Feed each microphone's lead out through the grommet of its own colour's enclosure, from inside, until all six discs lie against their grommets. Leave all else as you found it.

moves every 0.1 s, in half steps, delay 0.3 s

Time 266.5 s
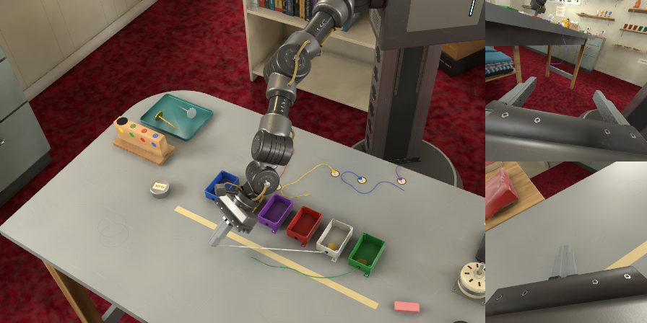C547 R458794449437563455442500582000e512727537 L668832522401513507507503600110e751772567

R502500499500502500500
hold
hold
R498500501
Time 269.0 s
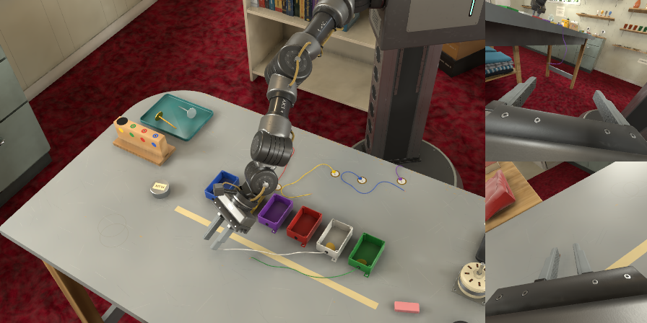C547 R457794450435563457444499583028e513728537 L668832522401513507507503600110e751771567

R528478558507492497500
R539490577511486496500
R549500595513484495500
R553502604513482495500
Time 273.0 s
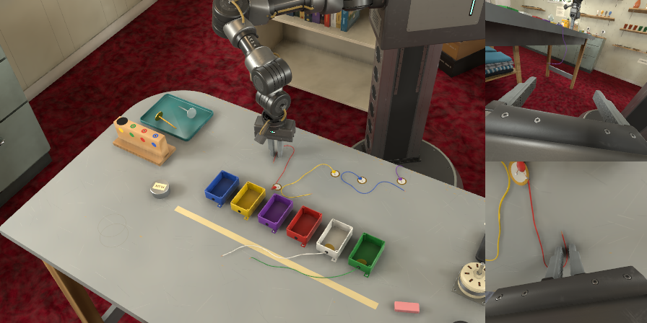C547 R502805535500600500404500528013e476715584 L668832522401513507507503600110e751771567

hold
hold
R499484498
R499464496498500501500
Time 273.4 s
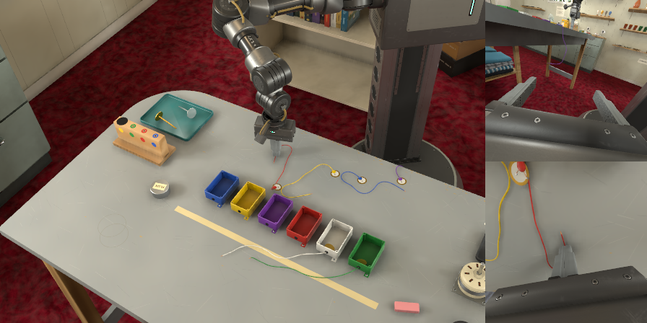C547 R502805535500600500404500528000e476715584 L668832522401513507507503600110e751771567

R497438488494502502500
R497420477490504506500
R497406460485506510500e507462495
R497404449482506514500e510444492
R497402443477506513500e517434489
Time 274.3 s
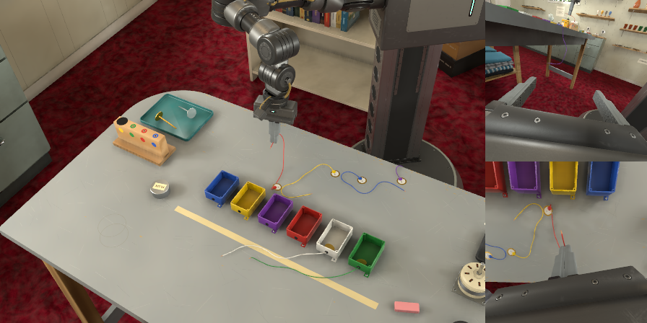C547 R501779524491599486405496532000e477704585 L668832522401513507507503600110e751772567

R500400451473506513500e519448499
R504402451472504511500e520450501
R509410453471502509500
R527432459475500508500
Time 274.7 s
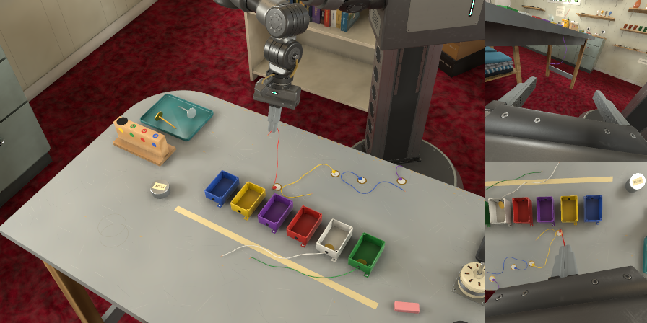C547 R501758513481593469408494538000e481691584 L668832522401513507507503600110e751772567

R542452464478500504500
R543476474486498502500
R538490482489496500500
R538500487491496499500
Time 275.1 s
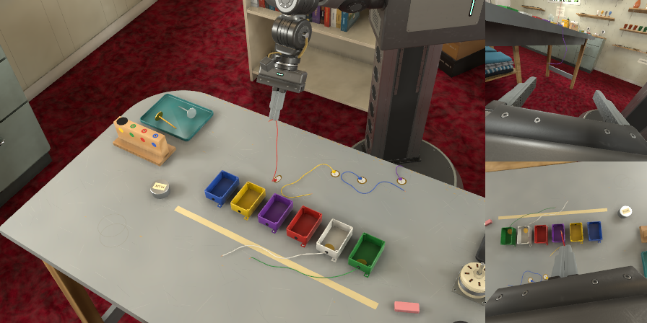C547 R503740504474584452409495541000e485682584 L668832522401513507507503600110e751772567

R547502483492496497500
R566508476492492497500
R584512466490488496500e534480461
R585518466491488495500
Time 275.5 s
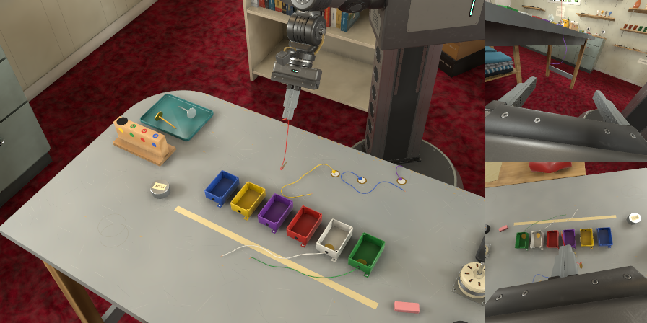C547 R511737499475579444408498539000e488679581 L668832522401513507507503600110e751772567

R575520468494490496500
R555516476496492495500
R533510485499494496500
R515504494499496498500
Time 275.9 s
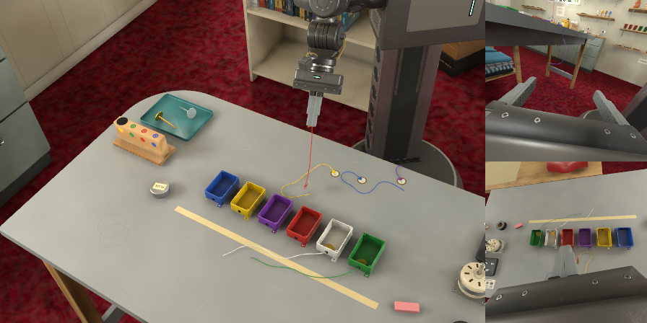C547 R527739493480576438406503533000e494675573 L668832522401513507507503600110e751771567

hold
hold
R500500500
hold
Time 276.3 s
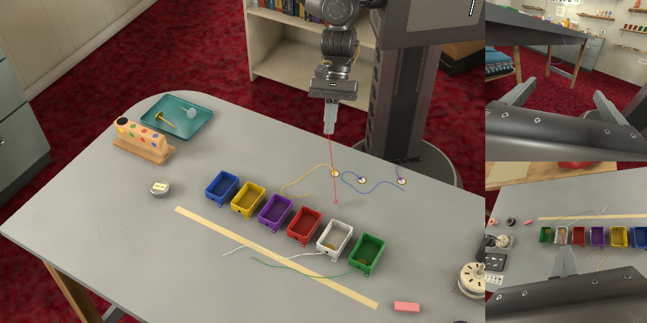C547 R535742489485576436405505529000e498675567 L668832522401513507507503600110e751771567

hold
hold
hold
hold
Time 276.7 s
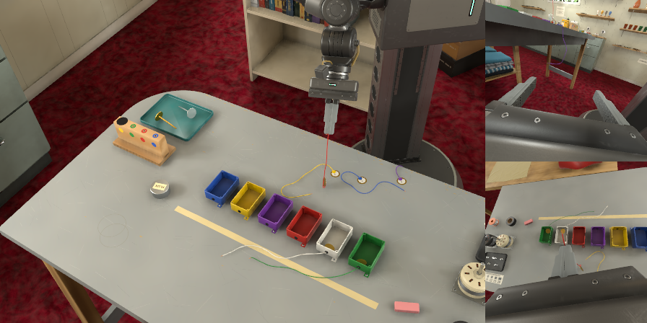C547 R535742489485575436404505529000e498675568 L668832522401513507507503600110e751771567

hold
hold
hold
hold
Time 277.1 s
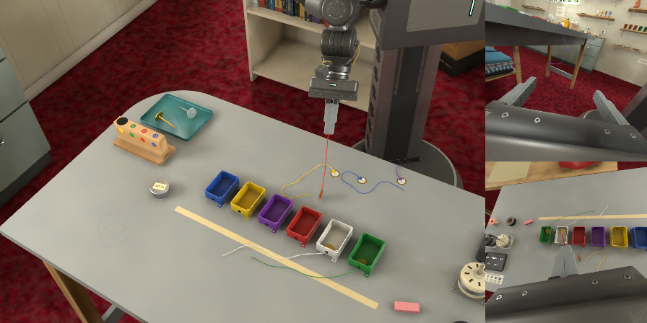C547 R535742489485575436404505529000e498675568 L668832522401513507507503600110e751771567

hold
hold
hold
hold
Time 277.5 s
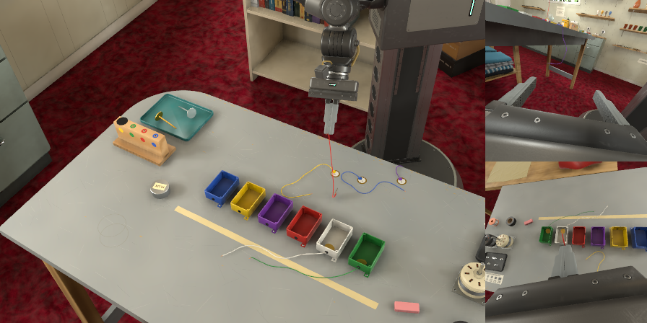C547 R535742489485575436404505529000e498675568 L668832522401513507507503600110e751771567

hold
hold
hold
hold
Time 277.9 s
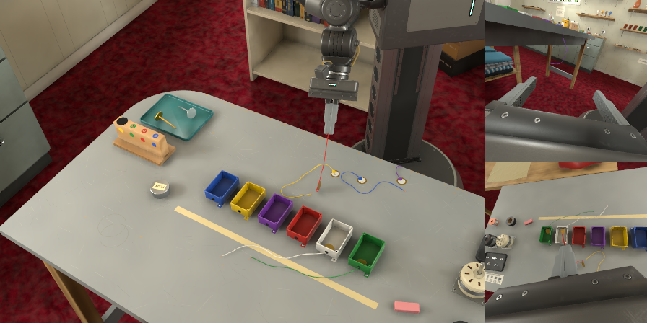C547 R535742489485575436404505529000e498675568 L668832522401513507507503600110e751771567

hold
hold
hold
hold
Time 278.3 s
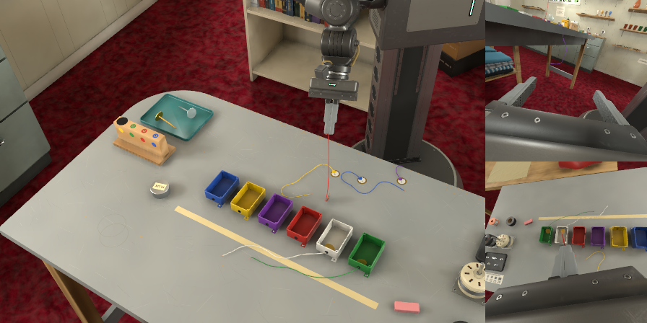C547 R535742489485575436404505529000e498675568 L668832522401513507507503600110e751771567

hold
hold
hold
hold
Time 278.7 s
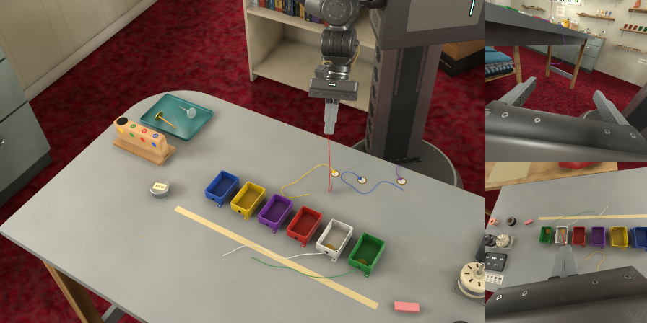C547 R535742489485575436404505529000e498675568 L668832522401513507507503600110e751771567

hold
hold
hold
hold
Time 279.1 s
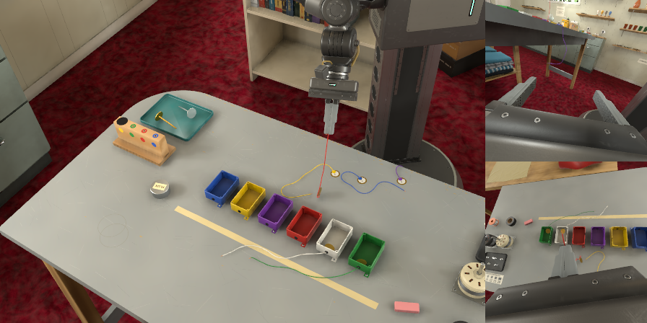C547 R535742489485575436404505529000e498675568 L668832522401513507507503600110e751771567

hold
hold
hold
hold
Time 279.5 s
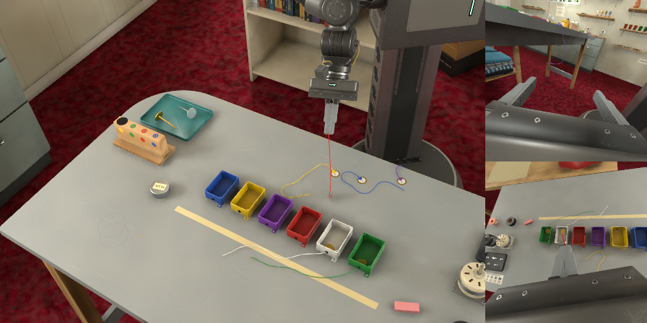C547 R535742489485575436404505529000e498675568 L668832522401513507507503600110e751771567

hold
hold
hold
hold
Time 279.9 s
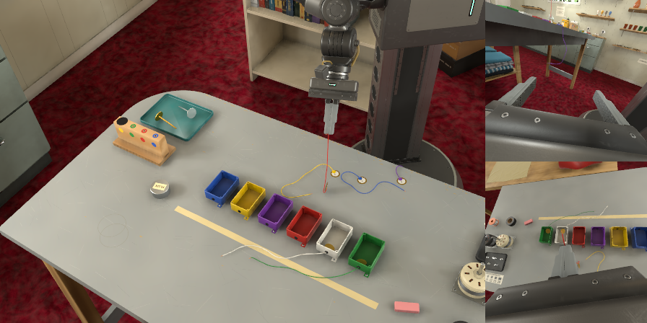C547 R535742489485575436404505529000e498675568 L668832522401513507507503600110e751771567

hold
hold
hold
hold
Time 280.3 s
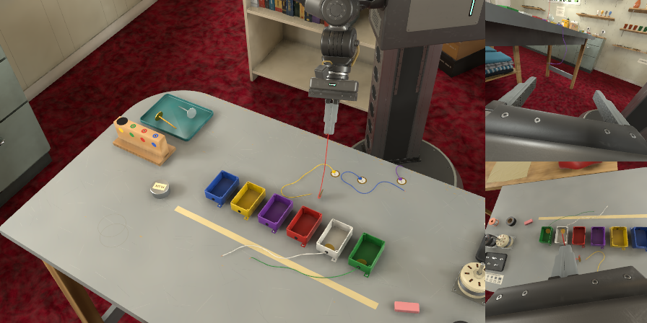C547 R535742489485575436404505529000e498675568 L668832522401513507507503600110e751771567

hold
hold
hold
hold
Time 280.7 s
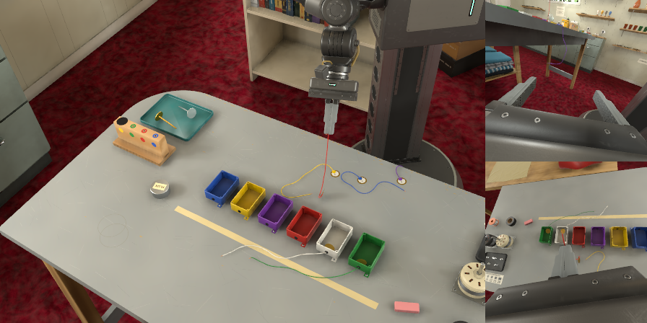C547 R535742489485575436404505529000e498675568 L668832522401513507507503600110e751771567

hold
hold
hold
hold
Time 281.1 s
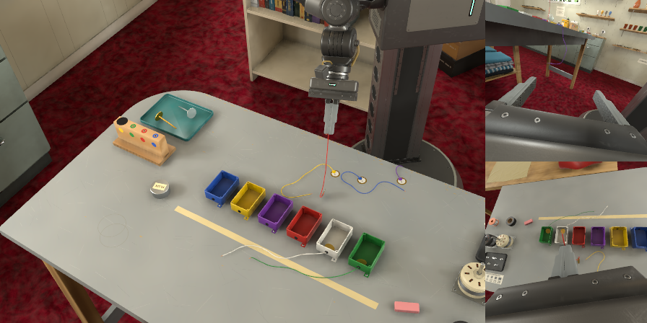C547 R535742489485575436404505529000e498675568 L668832522401513507507503600110e751771567

hold
hold
hold
hold
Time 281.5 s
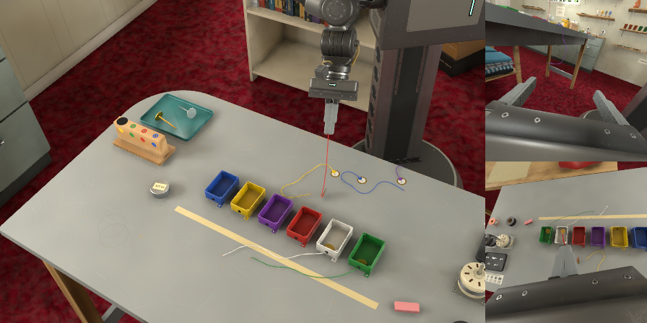C547 R535742489485575436404505529000e498675568 L668832522401513507507503600110e751771567

R493512488499502498500
R483526474499504498500
R472546457499506498500e490544476
R465558445499508496500e487566467
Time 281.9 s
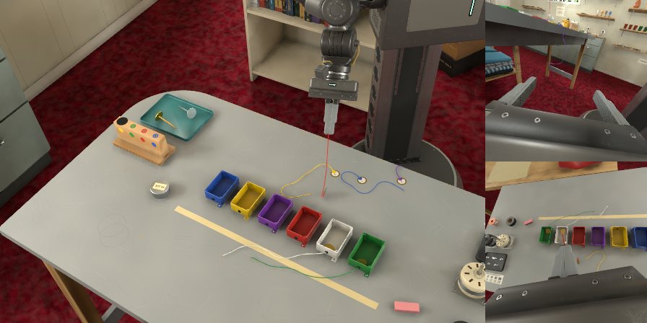C547 R535742489485575436404505529000e498675568 L668832522401513507507503600110e751771567

R460568438499510496500e488572466
R458572437501510497500e495562467
R459574441503510497500e501562465
R461574445506510498500e507556465
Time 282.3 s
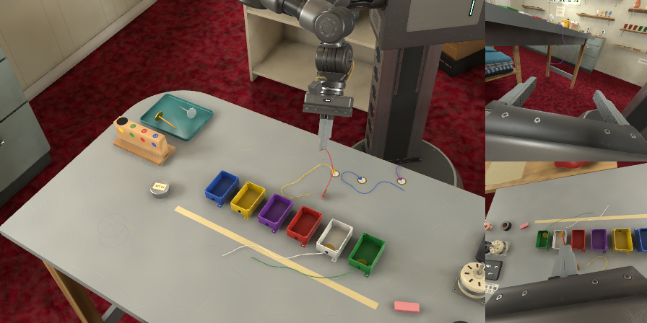C547 R530750482484575436406507533000e496683563 L668832522401513507507503600110e751771567

R461576447509510496500e516546464
R464576448512510497500e527536459
R465574450512510497500e532534457
R469572454512508497500e535534458
